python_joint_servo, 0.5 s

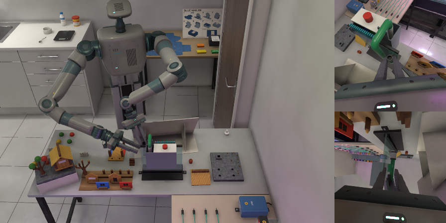R joints 54 44 -89 100 114 6 -52, 661 -52 164, 54 80 -26, -82 57 1, 30. L joints 93 5 -111 93 -119 84 117, 681 -15 219, 50 22 -84, 39 -92 -1, 20. Torso joints 812. Base. Camera 1949 -186 1491, -75 19 -63, 26 96 -2
right.servo_j([0.947, 0.776, -1.554, 1.749, 1.983, 0.102, -0.908])
right.gripper.move(0.030)
left.servo_j([1.616, 0.084, -1.929, 1.622, -2.084, 1.459, 2.051])
left.gripper.move(0.020)
torso.move(0.812)
base.move(0.000, 0.000, 0.000)

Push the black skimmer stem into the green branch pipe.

right.servo_j([0.957, 0.710, -1.568, 1.682, 1.981, 0.110, -0.910])
left.servo_j([1.606, 0.083, -1.934, 1.620, -2.093, 1.455, 2.056])
left.gripper.move(0.000)
